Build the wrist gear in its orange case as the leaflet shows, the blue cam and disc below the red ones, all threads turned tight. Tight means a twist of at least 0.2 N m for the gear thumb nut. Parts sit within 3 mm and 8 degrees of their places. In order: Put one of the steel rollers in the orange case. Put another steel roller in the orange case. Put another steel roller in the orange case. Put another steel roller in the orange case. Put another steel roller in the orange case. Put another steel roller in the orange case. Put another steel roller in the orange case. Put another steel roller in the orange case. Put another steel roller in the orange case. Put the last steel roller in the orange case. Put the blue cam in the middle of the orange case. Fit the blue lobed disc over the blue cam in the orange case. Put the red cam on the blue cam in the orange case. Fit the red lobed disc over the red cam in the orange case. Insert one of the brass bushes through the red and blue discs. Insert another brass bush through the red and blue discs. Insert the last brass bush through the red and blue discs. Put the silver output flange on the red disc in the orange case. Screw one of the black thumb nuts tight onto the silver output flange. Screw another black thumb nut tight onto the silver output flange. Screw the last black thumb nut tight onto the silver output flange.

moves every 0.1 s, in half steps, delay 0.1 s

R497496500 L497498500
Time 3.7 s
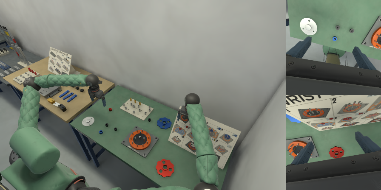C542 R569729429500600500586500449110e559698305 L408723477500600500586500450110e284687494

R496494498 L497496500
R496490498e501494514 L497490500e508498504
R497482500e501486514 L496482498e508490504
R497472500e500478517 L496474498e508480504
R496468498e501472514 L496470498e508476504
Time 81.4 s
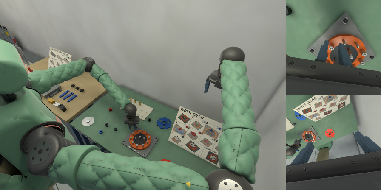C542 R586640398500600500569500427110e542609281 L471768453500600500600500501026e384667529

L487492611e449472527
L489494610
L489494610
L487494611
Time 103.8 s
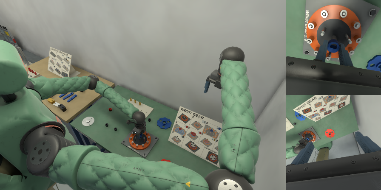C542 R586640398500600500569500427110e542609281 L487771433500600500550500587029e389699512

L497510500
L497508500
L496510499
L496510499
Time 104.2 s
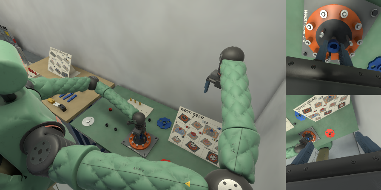C542 R586640398500600500569500427110e542609281 L487774433500600500550500587029e389700512

L496510499
L497508500
L497508500
L497508500
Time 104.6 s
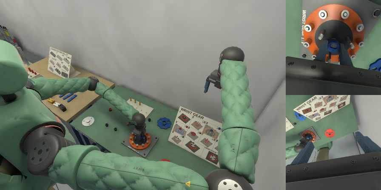C542 R586640398500600500569500427110e542609281 L486776433500600500550500587029e389701511

L497508500
L497510500
L497510500
L497508500
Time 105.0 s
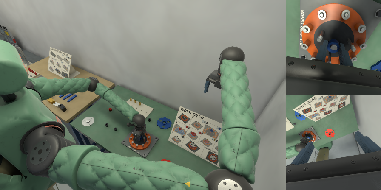C542 R586640398500600500569500427110e542609281 L486779433500600500550500587029e389702511

L497508500
L497508500
L497506498
hold
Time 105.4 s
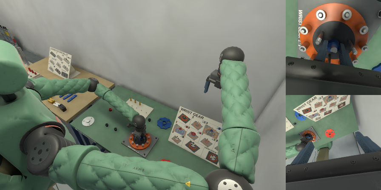C542 R586640398500600500569500427110e542609281 L486781433500600500550500587029e388703510

hold
L497502500
hold
L497502500500500500510
L496500499500500500507
L496490499
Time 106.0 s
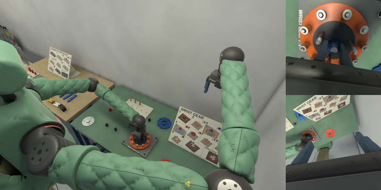C542 R586640398500600500569500427110e542609281 L486781433500600500550500587029e389703510

L497468500
L499446502501504498500
L500428503501514498500
L510428510500524500500
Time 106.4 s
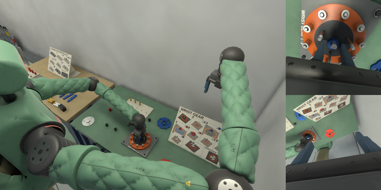C542 R586640398500600500569500427110e542609281 L487776434500600500551500586036e389701511

L529440528499532502500
L547460541499536502520
L556480548500538500500
L558490552500538500500
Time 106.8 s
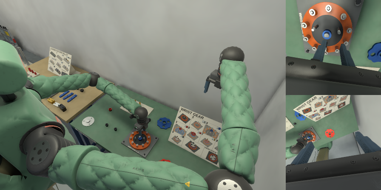C542 R585640398500600500569500427110e542609281 L492764438500600500568500574036e393691515

L558494552500538500500
L558496549500538500500
L558496552501540498500
L557498551500538497500
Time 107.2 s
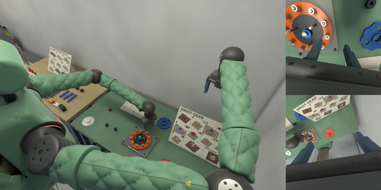C542 R586640398500600500569500427110e542609280 L506763449499600500585500552056e399685514

L558496552498538499500
L560496554500538500500
L558496552501538498500
L558498549501538498500
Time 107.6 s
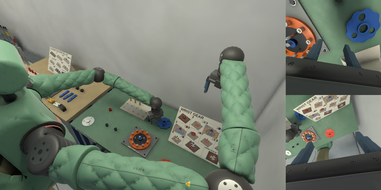C542 R585640398500600500569500427110e542609280 L518763461500600500597501526056e405680512

L557498551500538500500
L558504549500538500500
L556514548501536498500
L544524539501528498500
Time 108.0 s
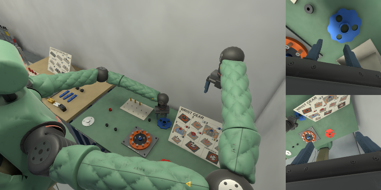C542 R586640398500600500569500427110e542609280 L531764471499600500600501499056e413677508

L523530523501514498500
L507526508
L496512502
hold
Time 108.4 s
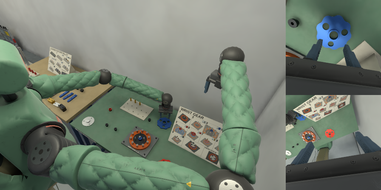C542 R586640398500600500569500427110e542609280 L538770477500600500599500485056e418679503

hold
hold
L499524502
L500552503
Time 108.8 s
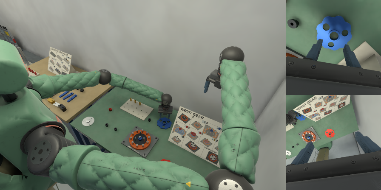C542 R585640398500600500569500427110e542609280 L538771477500600501599500486056e418679503

L499566502
L499560502
L497544500
L496524499
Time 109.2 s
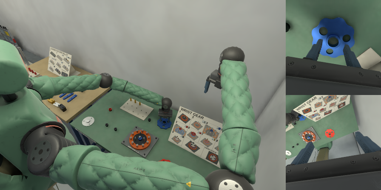C542 R586640398500600500569500427110e542609280 L538783477500600500599500486056e419685498

L496508499
hold
hold
L498496499498502499460
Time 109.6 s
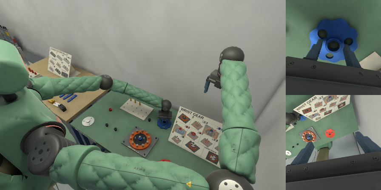C542 R585640398500600500569500427110e542609280 L538787477500600501599500486056e419687497

L498496499498502499460
L497498500500500500460
L496496499500500500460
L496496499500500500490
